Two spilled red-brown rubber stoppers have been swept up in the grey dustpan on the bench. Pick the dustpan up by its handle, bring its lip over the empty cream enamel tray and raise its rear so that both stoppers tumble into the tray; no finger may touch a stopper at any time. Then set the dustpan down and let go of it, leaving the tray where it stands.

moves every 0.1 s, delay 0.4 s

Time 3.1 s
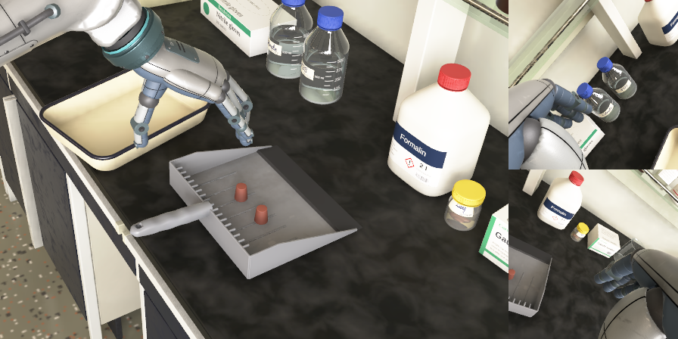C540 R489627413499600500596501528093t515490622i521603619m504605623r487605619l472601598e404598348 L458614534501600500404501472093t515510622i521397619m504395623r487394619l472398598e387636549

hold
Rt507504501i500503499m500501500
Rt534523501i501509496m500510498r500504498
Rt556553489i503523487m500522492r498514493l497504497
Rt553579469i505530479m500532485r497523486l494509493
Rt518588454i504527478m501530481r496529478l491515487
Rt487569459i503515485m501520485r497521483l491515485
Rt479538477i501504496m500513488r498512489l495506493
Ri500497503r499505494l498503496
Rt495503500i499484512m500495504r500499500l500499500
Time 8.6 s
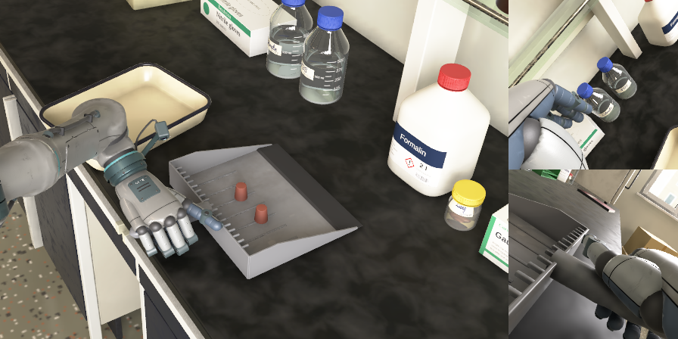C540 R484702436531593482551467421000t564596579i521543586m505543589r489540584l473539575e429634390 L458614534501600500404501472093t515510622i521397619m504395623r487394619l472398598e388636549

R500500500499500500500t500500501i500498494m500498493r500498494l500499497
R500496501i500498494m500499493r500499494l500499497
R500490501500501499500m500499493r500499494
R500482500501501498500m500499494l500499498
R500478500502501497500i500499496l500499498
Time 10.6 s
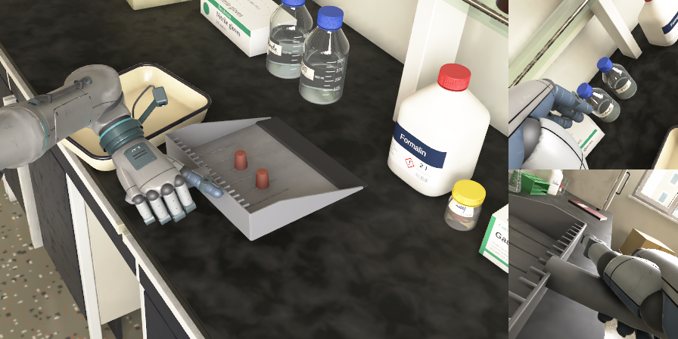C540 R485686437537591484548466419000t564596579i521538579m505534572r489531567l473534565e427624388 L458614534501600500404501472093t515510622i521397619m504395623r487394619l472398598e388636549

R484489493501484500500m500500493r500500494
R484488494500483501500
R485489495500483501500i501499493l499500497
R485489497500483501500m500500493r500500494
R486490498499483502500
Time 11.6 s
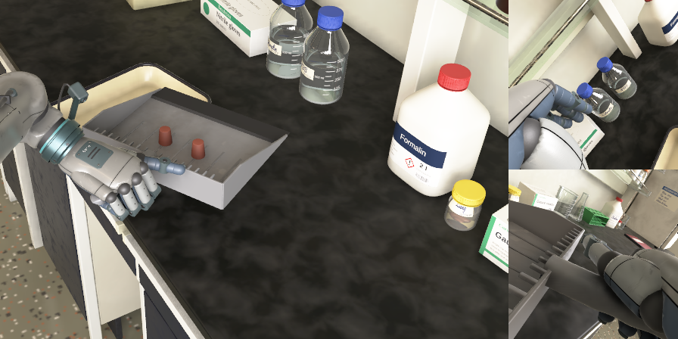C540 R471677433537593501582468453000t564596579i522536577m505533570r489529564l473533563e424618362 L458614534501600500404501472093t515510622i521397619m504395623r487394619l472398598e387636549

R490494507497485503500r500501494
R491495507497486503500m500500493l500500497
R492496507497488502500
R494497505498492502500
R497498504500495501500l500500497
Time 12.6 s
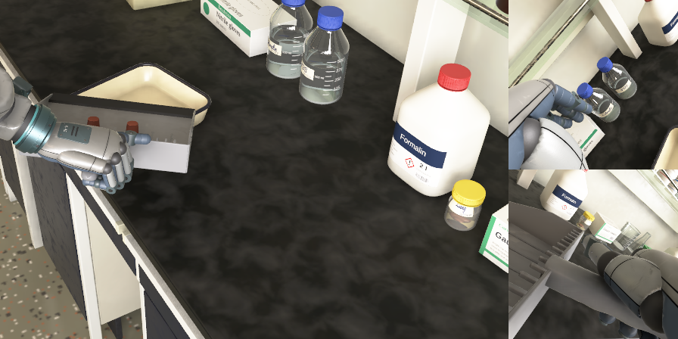C540 R462673438527596503596473501000t564596579i521535577m505532570r489529563l473531560e420620349 L458614534501600500404501472093t515510622i521397619m504395623r487394619l472398598e387636549

R500494502499500500500
R500488504496499500500
R500483508492499499500r500501494
R500479511489499498500
R499477514487499498500l500500497
R498477516487498498500
R498477517488498499500e493481531
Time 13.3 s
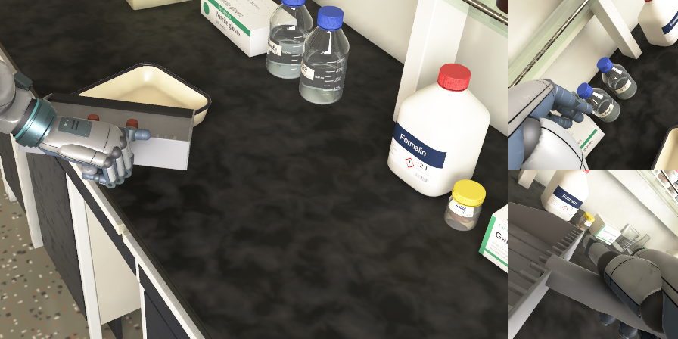C540 R462670439526596500596474502000t564596579i521535577m505532570r489529563l473530559e420618351 L458614534501600500404501472093t515510622i521397619m504395623r487394619l472398598e387636549

R499476516489499499500l500500497e492484530
R500476516489499498500e491485528
R500479515490498498500
R500481514492498498500r500501494
R500483512493499499500
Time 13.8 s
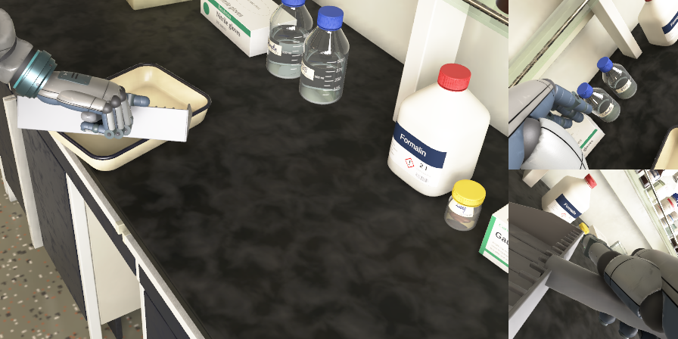C540 R462657446530592475595472512000t564596579i521535577m505532570r489529563l473530558e416603370 L458614534501600500404501472093t515510622i521397619m504395623r487394619l472398598e388636549

R500486511494500499500
R500489510495499499500
R500491508496499499500
R500492506498500499500
R499495504499500500500
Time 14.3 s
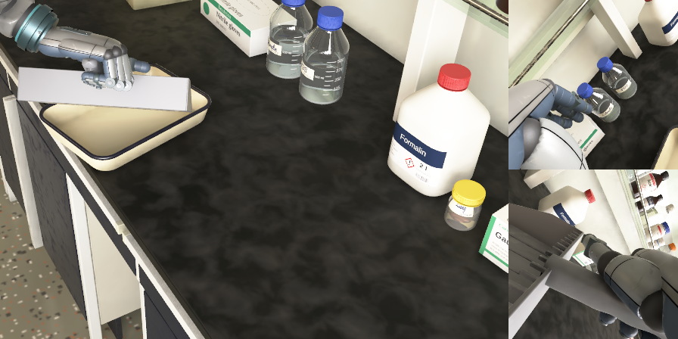C540 R462647453534585459594472520000t564596579i521535576m505532569r489529563l473530557e411597382 L458614534501600500404501472093t515510622i521397619m504395623r487394619l472398598e387636549

R500497502
R500499501500500500500
hold
hold
hold
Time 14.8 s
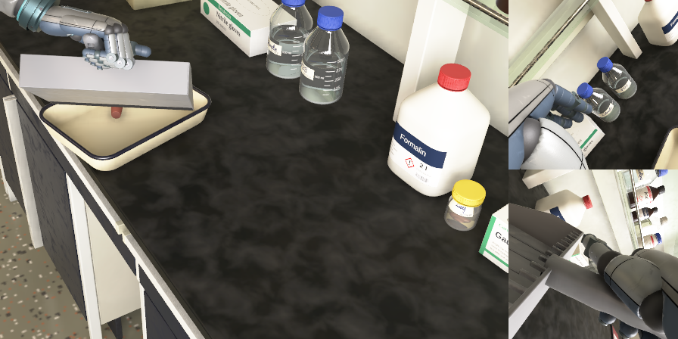C540 R462643456535582454593472522000t564596579i521535576m505532569r489529563l473530557e408596387 L458614534501600500404501472093t515510622i521397619m504395623r487394619l472398598e387636549

R501501496502501500500
R504503492504503500500
R508507486506506500500
R511510480509509500500
R512512476511512500500
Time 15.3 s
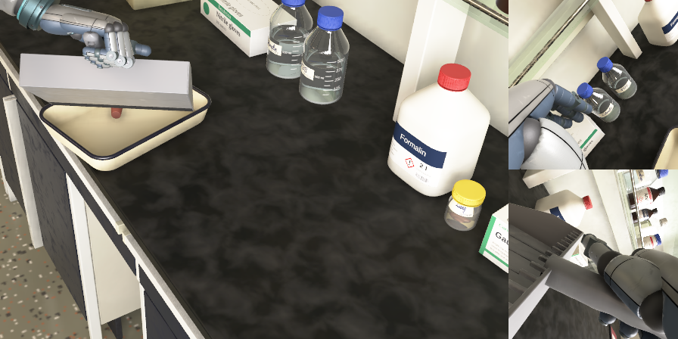C540 R462643456535581453593472522000t564596579i521535576m505532569r489529563l473530557e408596387 L458614534501600500404501472093t515510622i521397619m504395623r487394619l472398598e387636549

R512513475512514499500
R511514476512514498500
R509516477512514497500
R509518479511514496500
R508521482511514496500e511513490
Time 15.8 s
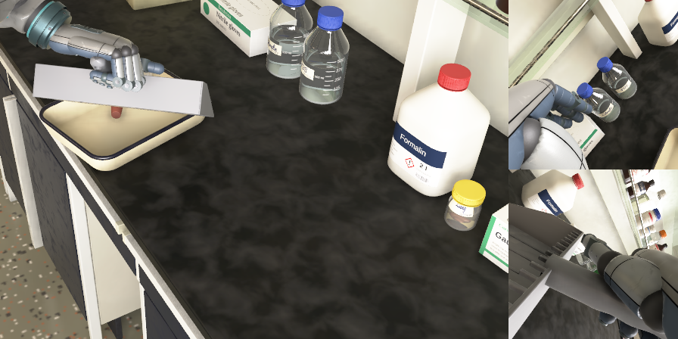C540 R467649447529587460595470503000t564596579i521535576m505532569r489529563l473530557e412598380 L458614534501600500404501472093t515510622i521397619m504395623r487394619l472398598e387636549

R507523485511514495500
R507525487511514495500
R507524489511514494500
R507524492510514494500
R507525494510515493500
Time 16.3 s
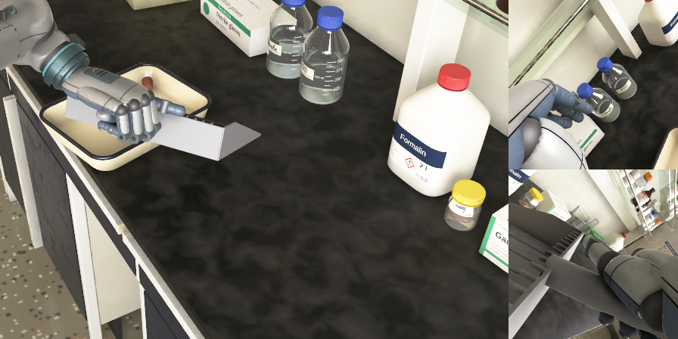C540 R472659436526592471590466472000t564596579i521535576m505532569r489529563l473530557e417604374 L458614534501600500404501472093t515510622i521397619m504395623r487394619l472398598e387636549

R508524496510515493500
R509523498509514493500
R511523501508515492500
R513525503506515492500
R513527505505514493500
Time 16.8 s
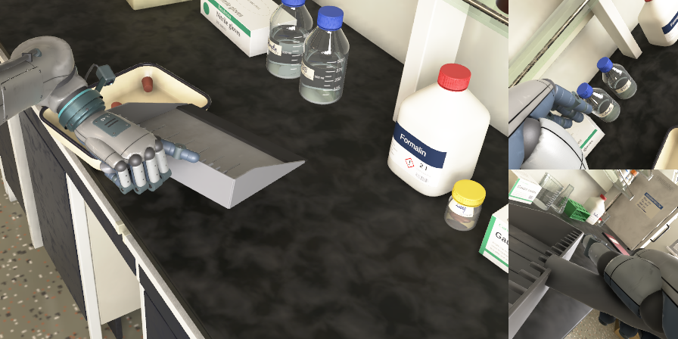C540 R476673431530593480574464443000t564596579i521535576m505532569r489529563l473530557e422612376 L458614534501600500404501472093t515510622i521397619m504395623r487394619l472398598e387636549

R509532503504510496500e509526517
R505535502502506498500e509528511
R502531501
R500525500
R499516500
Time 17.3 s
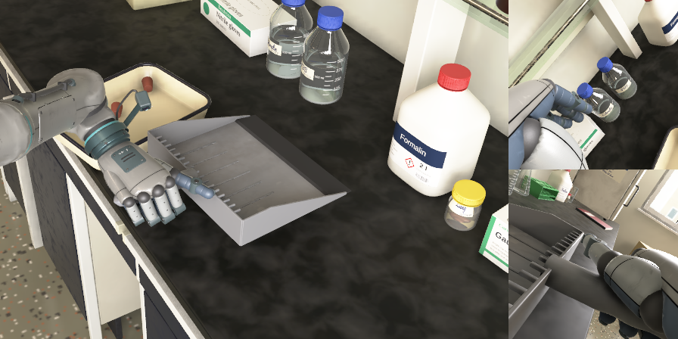C540 R482687432536591481551464422000t564596579i521535576m505532569r489529563l473530557e427623386 L458614534501600500404501472093t515510622i521397619m504395623r487394619l472398598e387636549

R500509500
R500504500
hold
hold
R500498500500500500500i500501498m500501500r500501501l500501502
